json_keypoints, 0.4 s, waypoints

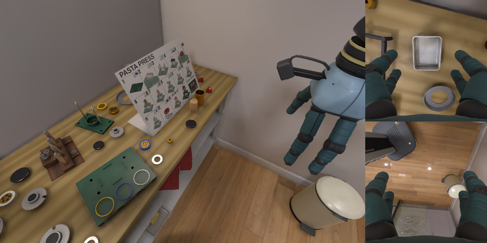R 302 -239 374, 0 0 -100, 88 -48 0, 112, tips 19 -66 131, 19 66 131, -19 66 131, -19 -66 131. L 261 779 112, 8 18 -98, 91 -41 0, 88, tips 19 52 131, 19 -52 131, -19 -52 131, -19 52 131. Base. Head -4 48. Camera 131 -3 611, 67 -4 -74, -6 -100 0
{"right": {"points": [301.9, -239.3, 493.5, 244.4, -207.3, 373.5, 359.7, -271.0, 373.6], "thumb": [18.6, -65.9, 131.1], "index": [18.6, 65.7, 131.2], "middle": [-18.6, 65.7, 131.2], "ring": [-18.6, -65.7, 131.2]}, "left": {"points": [251.3, 757.1, 229.9, 309.6, 756.3, 112.0, 211.6, 801.0, 112.4], "thumb": [18.6, 52.0, 131.4], "index": [18.6, -51.9, 131.2], "middle": [-18.6, -51.9, 131.2], "ring": [-18.6, 51.8, 131.2]}, "base": [0.0, 0.0, 0.000], "head": [-0.063, 0.831]}

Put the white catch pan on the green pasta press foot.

{"right": {"points": [301.9, -239.5, 493.5, 244.3, -207.4, 373.6, 359.6, -271.1, 373.5], "thumb": [18.6, -65.8, 131.2]}, "left": {"points": [252.1, 756.8, 201.7, 310.4, 755.9, 83.8, 212.3, 800.6, 84.2], "thumb": [18.6, 51.9, 130.7], "index": [18.6, -52.2, 131.2], "middle": [-18.6, -52.2, 131.2], "ring": [-18.6, 52.1, 131.2]}, "base": [0.2, -0.1, 0.000]}
